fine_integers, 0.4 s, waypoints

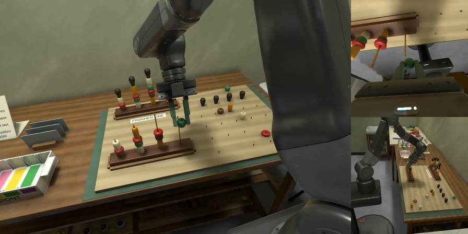R 443 138 172, -49 6 -87, -12 -99 0, 27. Base. Camera 16 243 533, 77 -16 -61, -27 -96 -9
44321,13820,17219,-30047,1838,7982,2684,0,0,0

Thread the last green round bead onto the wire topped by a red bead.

46434,21153,21748,-30053,1454,7995,2295,-6,-6,-1
